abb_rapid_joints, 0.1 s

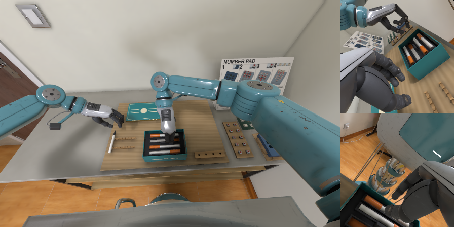R joints 80 6 -89 72 115 -103 -106, 359 -23 947, -10 -7 -99, -99 6 10, 6, tips 15 32 125, 15 62 125, 6 44 74. L joints 56 61 -60 99 114 -61 -65, 434 220 951, 2 -20 -98, -7 98 -20, 27, tips 15 -26 125, 24 -67 126, 6 -67 125. Torso joints 341. Base. Camera 132 -5 1391, 62 -4 -78, -6 -100 0
T_ROB_R: MoveAbsJ [80.4,5.7,-88.8,71.8,114.6,-103.2,-105.9], vmax, fine, tool0;
T_ROB_R: g_MoveTo 5.9;
T_ROB_R: Set_thumb [14.6,31.9,124.6];
T_ROB_R: Set_index [15.3,61.9,125.4];
T_ROB_R: Set_middle [6.3,43.7,74.1];
T_ROB_L: MoveAbsJ [55.7,61.3,-59.7,99.4,114.0,-60.8,-65.2], vmax, fine, tool0;
T_ROB_L: g_MoveTo 26.6;
T_ROB_L: Set_thumb [14.7,-25.8,124.6];
T_ROB_L: Set_index [23.8,-67.5,125.6];
T_ROB_L: Set_middle [6.4,-67.5,125.4];
Set_torso [341.2];
Set_base [0.0,0.0,0.0];

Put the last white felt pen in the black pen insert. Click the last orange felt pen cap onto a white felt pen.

T_ROB_R: MoveAbsJ [73.2,5.0,-76.6,73.3,104.8,-110.8,-101.8], vmax, fine, tool0;
T_ROB_R: g_MoveTo 5.3;
T_ROB_R: Set_thumb [14.9,32.4,124.1];
T_ROB_R: Set_index [15.0,61.9,125.3];
T_ROB_R: Set_middle [6.3,43.7,74.3];
T_ROB_L: MoveAbsJ [48.1,59.1,-48.2,100.5,109.2,-65.4,-62.9], vmax, fine, tool0;
T_ROB_L: Set_thumb [15.1,-26.6,124.3];
T_ROB_L: Set_index [23.7,-67.5,125.6];
T_ROB_L: Set_middle [6.1,-66.9,125.6];
Set_torso [321.9];
